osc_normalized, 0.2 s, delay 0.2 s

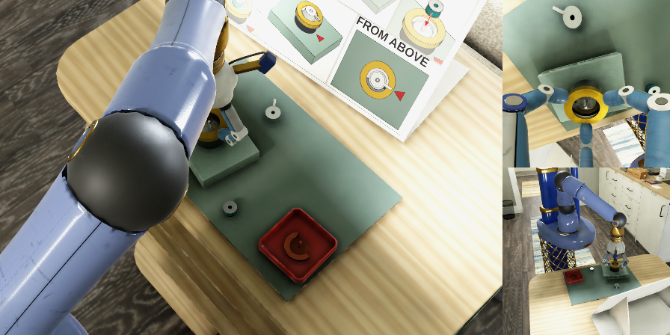R 558 -30 62, 0 0 -100, -97 -23 0, 50, tips 0 -34 137, 27 16 133, -29 17 134. Base. Camera 84 -344 933, 44 22 -87, 45 -89 0

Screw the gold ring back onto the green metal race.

[-0.002, -0.003, -0.008, -0.001, 0.000, -0.237, 0.51, 0.000, 0.000, 0.000, 0.000, 0.000, 0.000, 0.000, 0.000, 0.000, 0.000, 0.000, 0.000]
